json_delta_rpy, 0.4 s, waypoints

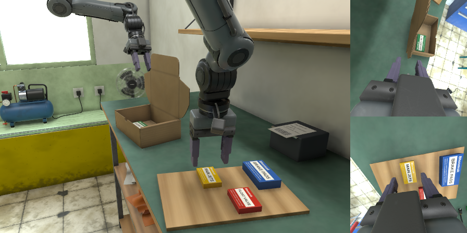R 222 -400 71, 4 10 -99, 91 -42 0, 65. L 352 173 210, -10 -57 -82, -99 5 9, 41. Base. Camera -169 -836 378, 53 79 -32, 83 -56 -1

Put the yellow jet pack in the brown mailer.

{"right": {"position": {"x": 0.6, "y": 0.7, "z": -47.7}, "rotation": {"roll": -0.2, "pitch": -0.1, "yaw": 0.0}, "grip": 0.66}, "left": {"position": {"x": 0.1, "y": 0.3, "z": 0.2}}, "base": {"forward": 0.0, "left": 0.1, "turn_left": 0.0}}
